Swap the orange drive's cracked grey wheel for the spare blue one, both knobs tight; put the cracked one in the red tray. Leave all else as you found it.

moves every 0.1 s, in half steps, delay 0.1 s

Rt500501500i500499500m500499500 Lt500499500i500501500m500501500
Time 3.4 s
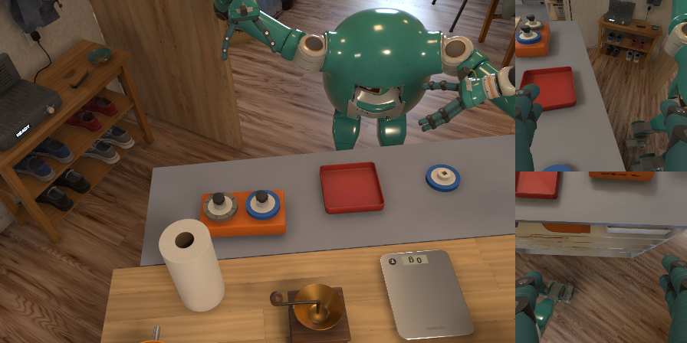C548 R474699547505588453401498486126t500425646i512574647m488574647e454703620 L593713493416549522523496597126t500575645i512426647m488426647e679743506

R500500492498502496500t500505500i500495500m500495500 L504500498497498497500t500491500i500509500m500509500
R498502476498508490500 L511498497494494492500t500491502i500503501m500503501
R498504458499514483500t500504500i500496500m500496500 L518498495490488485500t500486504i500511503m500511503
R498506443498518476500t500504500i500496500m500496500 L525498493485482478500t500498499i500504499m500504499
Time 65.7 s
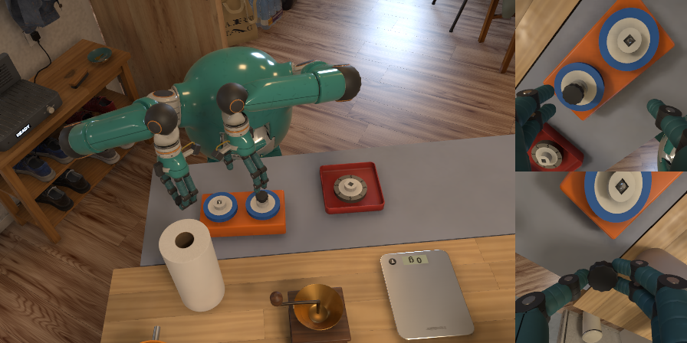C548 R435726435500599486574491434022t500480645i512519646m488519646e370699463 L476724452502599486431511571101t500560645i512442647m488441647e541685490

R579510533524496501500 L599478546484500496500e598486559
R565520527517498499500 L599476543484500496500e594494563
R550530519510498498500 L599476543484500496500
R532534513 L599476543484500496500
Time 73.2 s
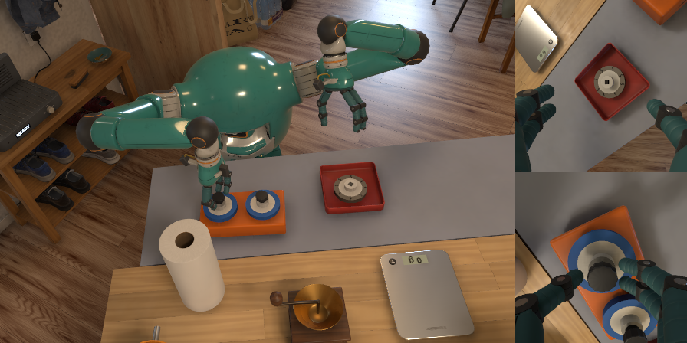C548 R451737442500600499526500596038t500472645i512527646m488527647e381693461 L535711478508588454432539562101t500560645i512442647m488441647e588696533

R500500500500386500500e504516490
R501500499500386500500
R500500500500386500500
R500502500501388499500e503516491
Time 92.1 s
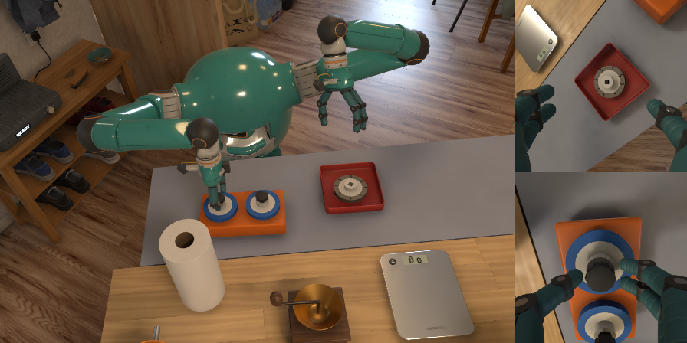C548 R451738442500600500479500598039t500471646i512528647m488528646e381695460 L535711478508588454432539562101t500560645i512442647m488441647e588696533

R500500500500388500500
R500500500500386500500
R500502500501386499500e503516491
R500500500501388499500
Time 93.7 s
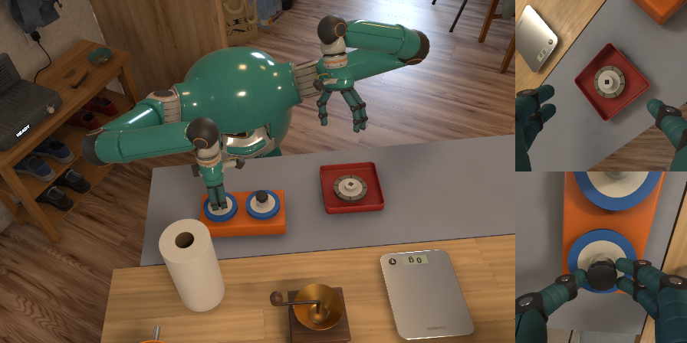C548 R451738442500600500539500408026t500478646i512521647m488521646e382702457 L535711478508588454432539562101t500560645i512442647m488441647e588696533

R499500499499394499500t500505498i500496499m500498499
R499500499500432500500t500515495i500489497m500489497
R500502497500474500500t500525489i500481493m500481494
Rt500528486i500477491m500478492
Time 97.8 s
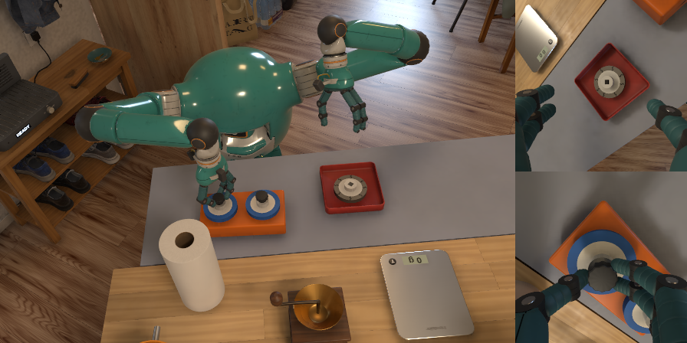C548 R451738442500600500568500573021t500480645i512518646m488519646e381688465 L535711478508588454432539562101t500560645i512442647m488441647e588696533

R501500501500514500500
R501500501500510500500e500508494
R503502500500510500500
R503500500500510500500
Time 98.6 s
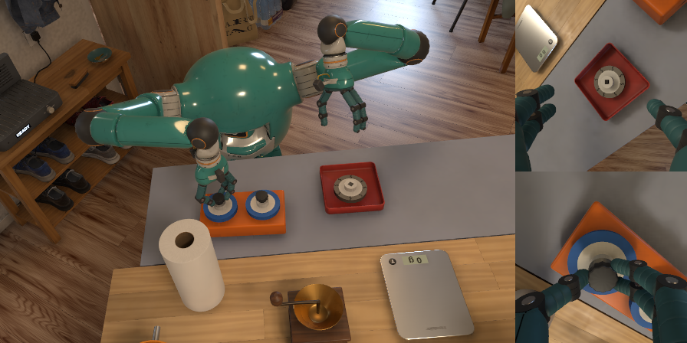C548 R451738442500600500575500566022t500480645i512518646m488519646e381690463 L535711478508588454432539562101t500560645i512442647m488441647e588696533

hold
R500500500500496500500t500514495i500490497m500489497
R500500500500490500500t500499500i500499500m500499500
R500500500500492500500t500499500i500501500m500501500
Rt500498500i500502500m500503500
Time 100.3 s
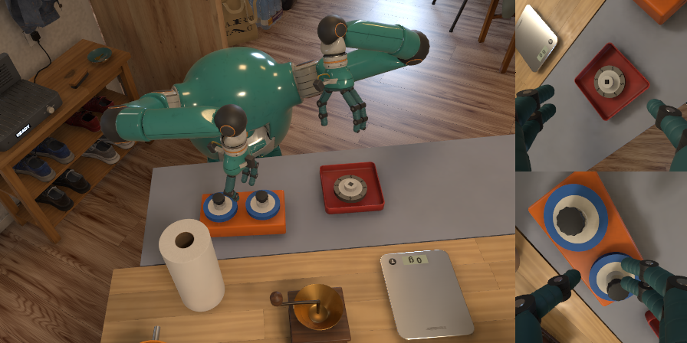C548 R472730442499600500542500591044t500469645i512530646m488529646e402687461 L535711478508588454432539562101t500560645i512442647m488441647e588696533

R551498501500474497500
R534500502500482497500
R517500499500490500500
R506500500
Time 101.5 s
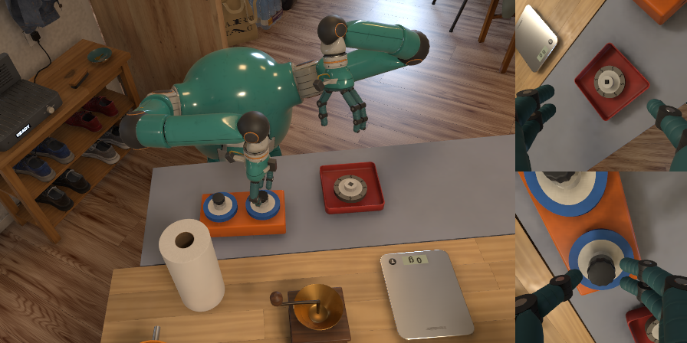C548 R480737442500600500528500596037t500472645i512527646m488527646e409691458 L535711478508588454432539562101t500560645i512442647m488441647e588696533

Rm500490501
R500504500t500510497i500492498m500493498
Rt500518492i500487495m500488495
Rt500523489i500483493m500484493
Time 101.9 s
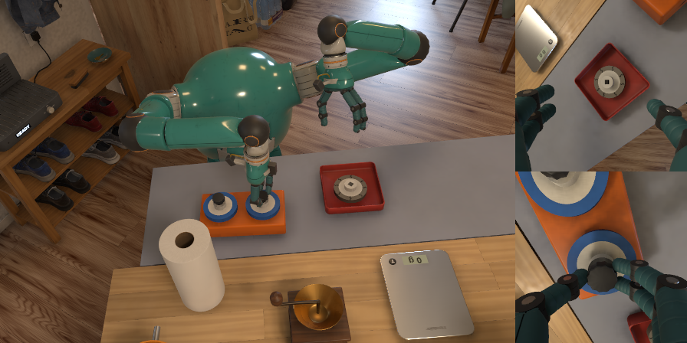C548 R480738442500600500529500596024t500479645i512520646m488520646e409692458 L535711478508588454432539562101t500560645i512442647m488441647e588696533

Rt500524488i500483493m500483493
Rt500525488i500481492m500482493
hold
Rt500525488
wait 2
R500498503500508500500
R501498501500516500500
R501498501500520500500
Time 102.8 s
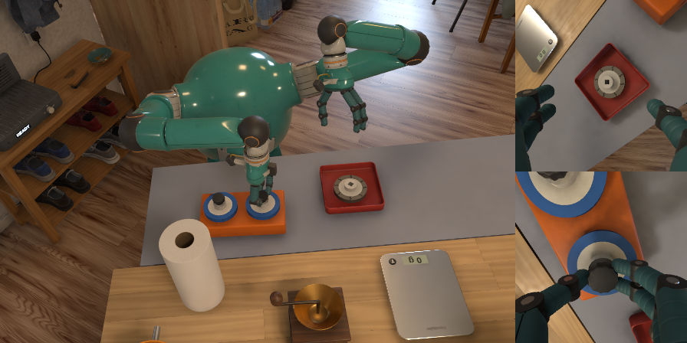C548 R480738442499600500534500594022t500480644i512519646m488520646e409691458 L535711478508588454432539562101t500560645i512442647m488441647e588696533

R501498501499520499500
R501498501499520499500
R501498501500520500500
R501498501500516500500
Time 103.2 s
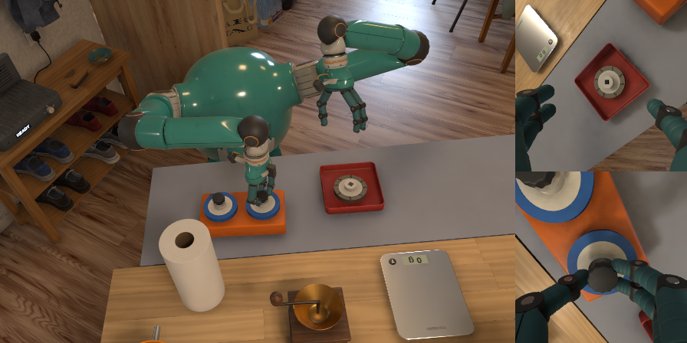C548 R480738442500600500546500589022t500480644i512518645m488520646e409691459 L535711478508588454432539562101t500560645i512442647m488441647e588696533

R500500500500494500500
hold
hold
hold
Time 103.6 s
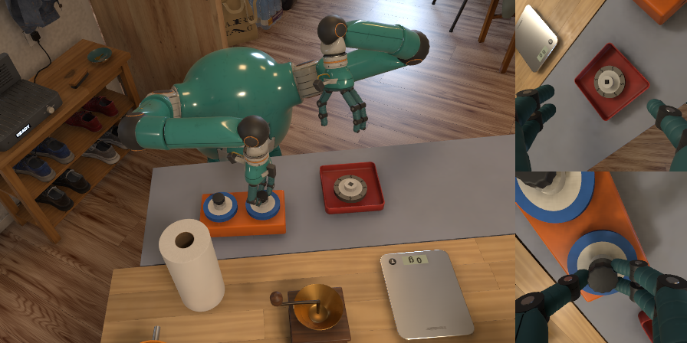C548 R480738442500600500543500590022t500480644i512518645m488520646e408691458 L535711478508588454432539562101t500560645i512442647m488441647e588696533

hold
R500500500500496500500t500514494i500490496m500490496
R500500500500490500500t500501500i500499500m500499500
R500500500500492500500t500499500i500501500m500501500
Rt500498500i500502500m500502500
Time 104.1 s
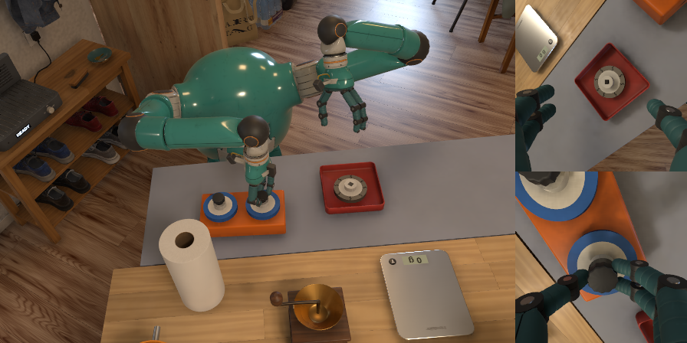C548 R480738442500600500538500592025t500478645i512520646m488521646e408691458 L535711478508588454432539562101t500560645i512442647m488441647e588696533

Rt500497500i500503500m500503500
R500498500500500500500t500501500i500499500m500499500
R500486500t500493500i500508500m500507500
R497472500500498500500t500484501i500517501m500516501
R485458505496496499500t500476501i500525501m500524501
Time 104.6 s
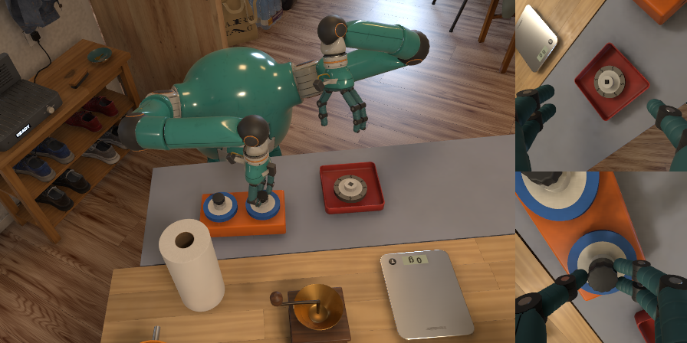C548 R480736442500600500538500593034t500474645i512525646m488525646e409690459 L535711478508588454432539562101t500560645i512442647m488441647e588696533

R468448511490492499500t500476500i500524500m500524500
R445448518483486498500i500516500
R426452524477480495500
R410456529474476495500i500504500
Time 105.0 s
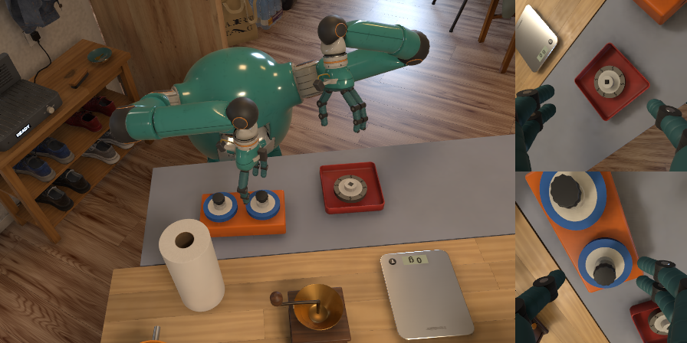C548 R471726444502600491530508595085t500448645i512551647m488551647e396685463 L535711478508588454432539562101t500560645i512442647m488441647e588696533

R405458532473476497500
R405460532473476497500t500499500m500501500
R406462530474474495500e397518535
R409464530474476495500
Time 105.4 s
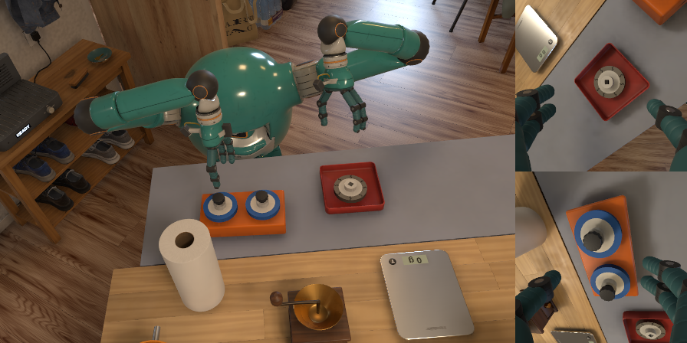C548 R451717451509595471514528595089t500446645i512553647m488552646e373686470 L535711478508588454432539562101t500560645i512442647m488441647e588696533

R416468526476478497500
R434472521480482498500e436528528
R455482516487488499500
R478492506
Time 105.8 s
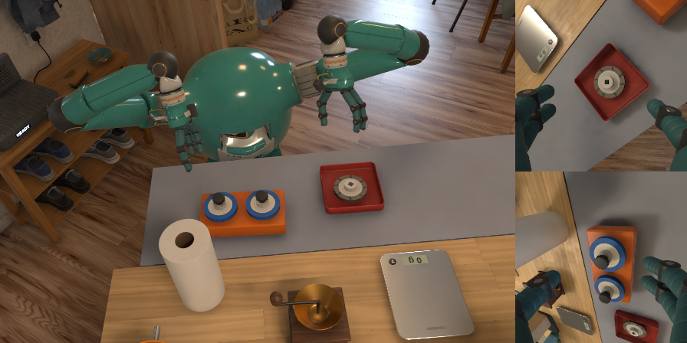C548 R436711455517589458501542591090t500446645i512553647m488553646e360690476 L534711478508588454432539562101t500560645i512442647m488441647e588696533

hold
R500500500500500500500
hold
R500500500
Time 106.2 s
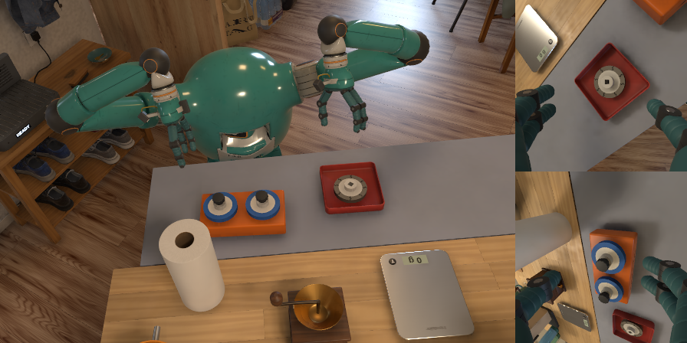C548 R434710456518588456499544590090t500446645i512553647m488553646e357692478 L535711478508588454432539562101t500560645i512442647m488441647e588696533

hold
hold
hold
hold
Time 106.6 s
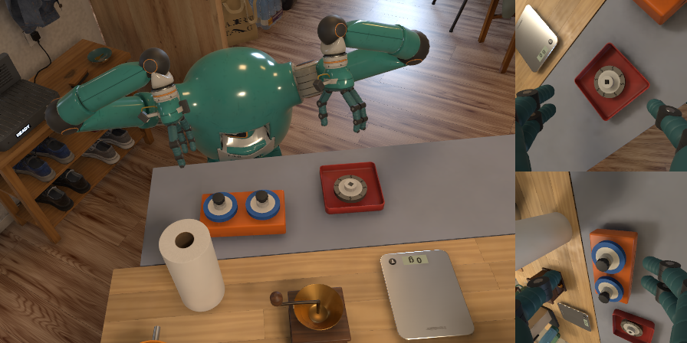C548 R434710456518588456499544590090t500446645i512553647m488553646e357692478 L535711478508588454432539562101t500560645i512442647m488441647e588696533

hold
hold
hold
hold
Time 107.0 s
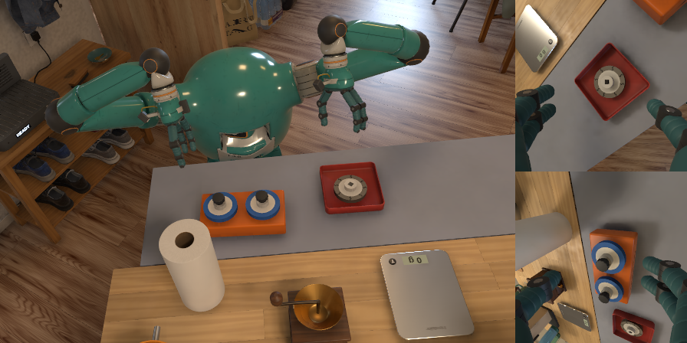C548 R434710456518588456499544590090t500446645i512553647m488553646e357692478 L535711478508588454432539562101t500560645i512442647m488441647e588696533

done
